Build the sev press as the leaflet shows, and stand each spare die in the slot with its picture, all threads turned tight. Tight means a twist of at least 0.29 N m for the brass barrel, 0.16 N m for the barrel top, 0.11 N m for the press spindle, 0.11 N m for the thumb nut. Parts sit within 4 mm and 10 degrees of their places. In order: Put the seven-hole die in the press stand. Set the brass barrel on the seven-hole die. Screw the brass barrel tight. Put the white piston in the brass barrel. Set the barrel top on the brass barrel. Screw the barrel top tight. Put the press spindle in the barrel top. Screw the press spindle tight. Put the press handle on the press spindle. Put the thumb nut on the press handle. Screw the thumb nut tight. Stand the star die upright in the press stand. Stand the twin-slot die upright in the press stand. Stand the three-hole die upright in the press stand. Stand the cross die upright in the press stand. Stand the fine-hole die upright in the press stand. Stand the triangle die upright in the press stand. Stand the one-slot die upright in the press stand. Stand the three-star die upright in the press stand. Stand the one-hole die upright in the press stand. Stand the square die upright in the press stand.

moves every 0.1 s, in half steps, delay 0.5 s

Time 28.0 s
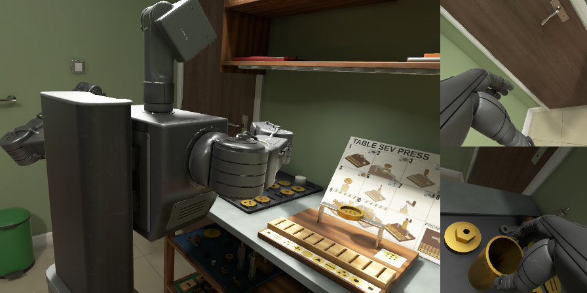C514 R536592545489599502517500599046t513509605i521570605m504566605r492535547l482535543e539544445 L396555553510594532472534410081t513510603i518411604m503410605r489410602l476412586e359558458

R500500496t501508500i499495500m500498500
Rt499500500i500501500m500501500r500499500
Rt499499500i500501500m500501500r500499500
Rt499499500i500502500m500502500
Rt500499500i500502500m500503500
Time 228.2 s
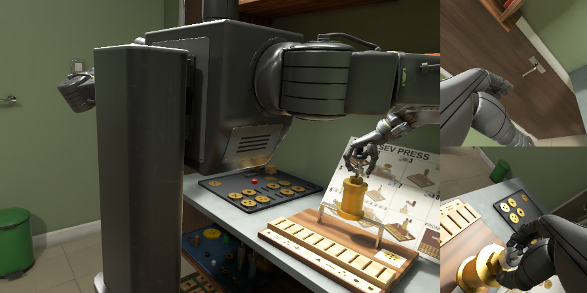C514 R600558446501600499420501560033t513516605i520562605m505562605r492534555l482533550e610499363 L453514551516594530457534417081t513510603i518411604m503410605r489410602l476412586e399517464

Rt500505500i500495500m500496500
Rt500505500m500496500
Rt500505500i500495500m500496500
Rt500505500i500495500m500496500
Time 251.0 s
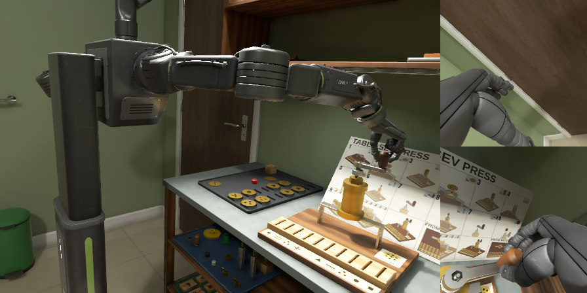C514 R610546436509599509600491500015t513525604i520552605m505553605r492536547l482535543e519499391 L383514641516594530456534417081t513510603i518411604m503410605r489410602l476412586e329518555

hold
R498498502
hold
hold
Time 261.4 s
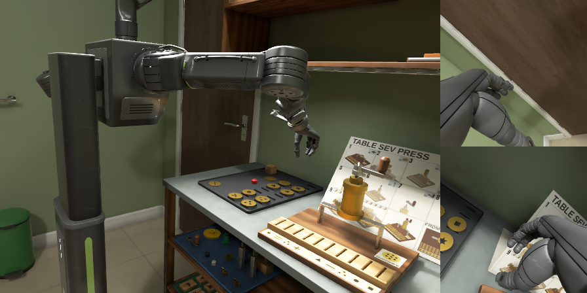C514 R574563500502600505586496550036t512515605i520564605m506564606r492534555l482533550e534497416 L383515641516594530456534417081t513510603i518411604m503410605r489410602l476412586e329518555

R431586619498470500500e488556630
R437584613498472500500e480552625
R442578602498474500500
R454564583498478500500
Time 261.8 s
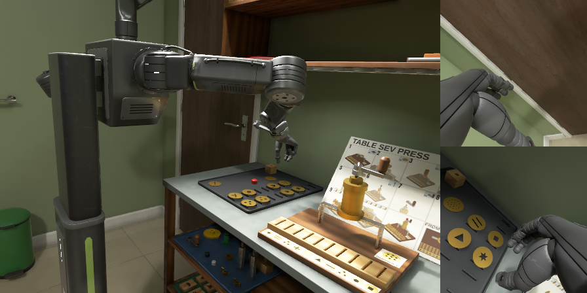C514 R562576521501600503576497565036t512515605i520564605m506564606r492534555l482533550e540501435 L383514641516594530456534417081t513510603i518411604m503410605r489410602l476412586e329518555

R466546560500484500500
R479528534500490498500
R491512515
hold
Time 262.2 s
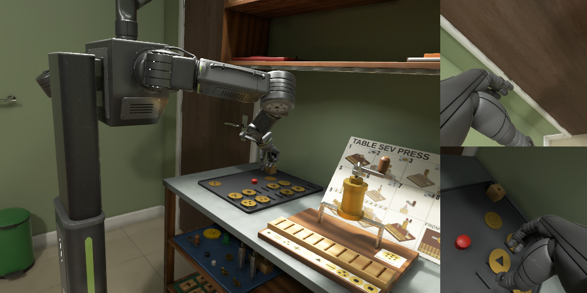C514 R550590541500600501563499577036t512515605i520564605m506564606r492534555l482533550e539510456 L383515641516594530457534417081t513510603i518411604m503410605r489410602l476412586e329518555

hold
hold
hold
hold
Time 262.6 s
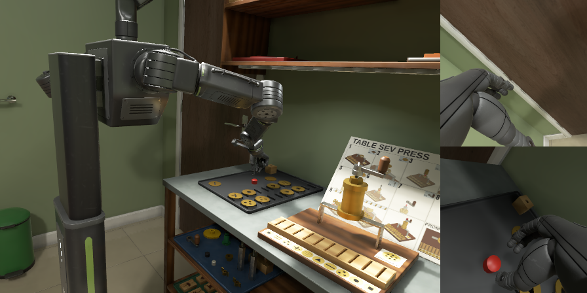C514 R543600553500600499555501584036t512515605i520564605m506564606r492534555l482533550e534516469 L383515642516594530456534417081t513510603i518411604m503410605r489410602l476412586e329518555

hold
R502500496
hold
hold
R500498496
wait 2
R500504498
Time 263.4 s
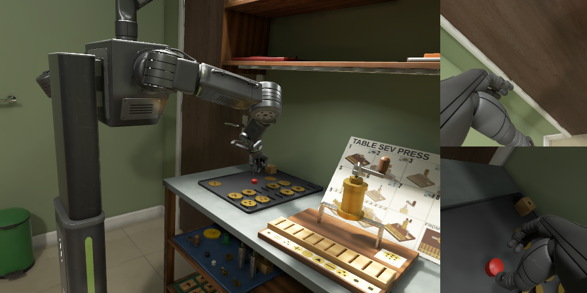C514 R543600554500600499554500584036t512515605i520564605m506564606r492534555l482533550e534517470 L383515641516594530456534417081t513510603i518411604m503410605r489410602l476412586e329518555

R500512498
R498522496
R500530496
R498536496502498500500
R498536498
R500526498
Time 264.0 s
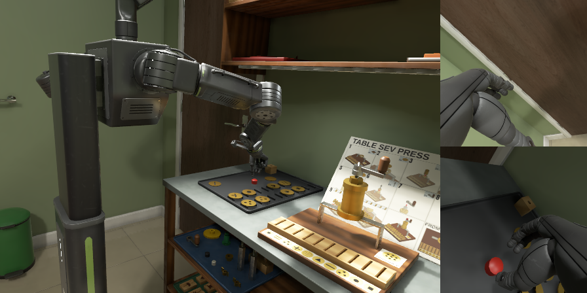C514 R543601554500600499554500584036t512515605i520564605m506564606r492534555l482533550e534517470 L383515641516594530456534417081t513510603i518411604m503410605r489410602l476412586e329518555

R500516498
hold
hold
hold
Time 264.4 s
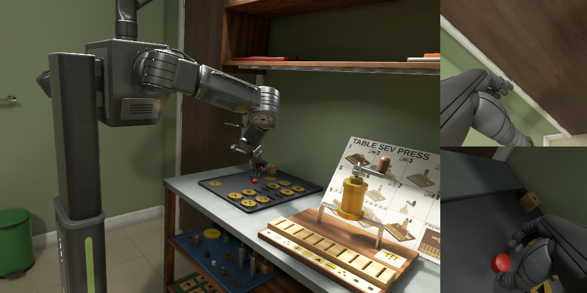C514 R543606554500600500554500584036t512515605i520564605m506564606r492534555l482533550e533520470 L383515641516594530456534417081t513510603i518411604m503410605r489410602l476412586e329518555

R500500496t500503500i500498500m500497500
Rt500505500i500495500m500494500
Rt500505500
Rt500505500i500496500m500494500
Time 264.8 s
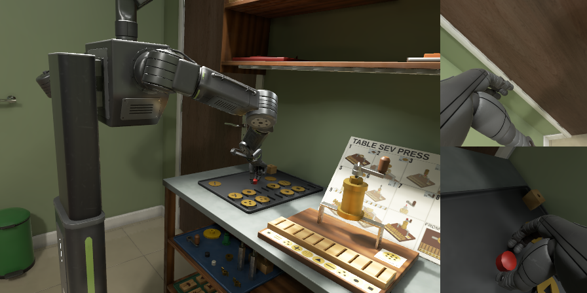C514 R543609554500600500553500585036t512515605i520564605m506564606r492534555l482533550e532523471 L383515641516594530456534417081t513510603i518411604m503410605r489410602l476412586e329518555

Rt500505500i500496500m500494500
Rt500505500i500496500m500494500
Rt500500499i500496500m500499499
Rt500500499i500495500
Rt500502499i500499500m500498499
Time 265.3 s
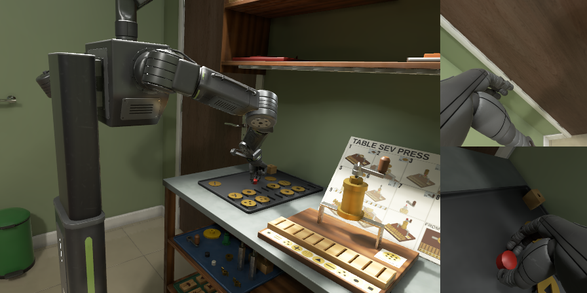C514 R543609554500600500553500585027t513519605i520559605m506558606r492534555l482533550e532523471 L383515641516594530456534417081t513510603i518411604m503410605r489410602l476412586e329518555

Rt501508499m500495499l500500499
Rt501512498i500498499m499494499r500500497l500500498
Rt501510498m499495499l501500498
Rt500510498i499496499m500494498l501500498
